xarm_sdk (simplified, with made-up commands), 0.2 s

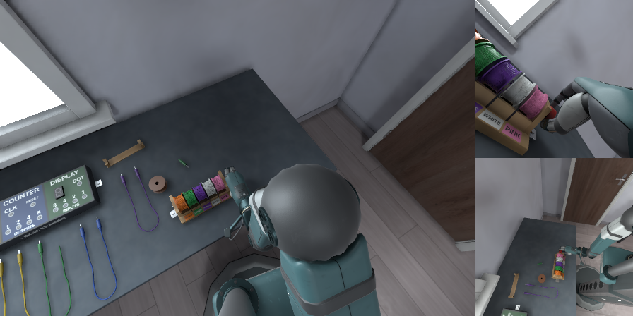R 22 500 56, -1 62 -78, -7 78 62, 17, tips 15 24 125, 15 68 126, 6 43 74. Base. Head 72 63. Camera -40 233 735, 14 43 -89, 95 -32 0
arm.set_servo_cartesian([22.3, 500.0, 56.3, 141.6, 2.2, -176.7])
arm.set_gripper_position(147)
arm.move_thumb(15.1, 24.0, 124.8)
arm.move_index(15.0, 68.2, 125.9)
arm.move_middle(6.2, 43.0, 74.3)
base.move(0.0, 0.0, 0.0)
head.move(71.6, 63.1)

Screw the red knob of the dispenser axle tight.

arm.set_servo_cartesian([22.5, 498.5, 52.9, 127.9, 0.0, -177.5])
arm.set_gripper_position(0)
arm.move_thumb(14.9, 31.4, 125.0)
arm.move_index(15.0, 61.2, 125.9)
arm.move_middle(6.1, 43.1, 74.6)
